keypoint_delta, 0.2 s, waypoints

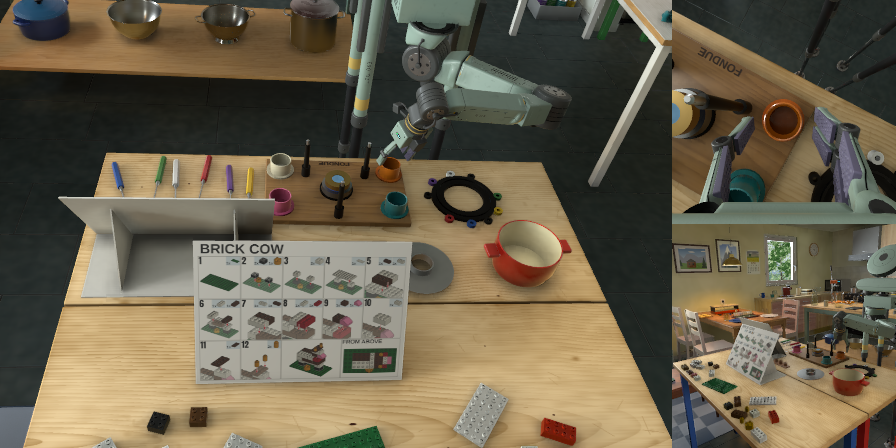R 255 1051 1307, -20 93 30, 85 1 53, 74. Base. Camera 1139, 7 71 70, 100 -9 0

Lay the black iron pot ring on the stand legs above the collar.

R548476486510506493527515455 B500500500
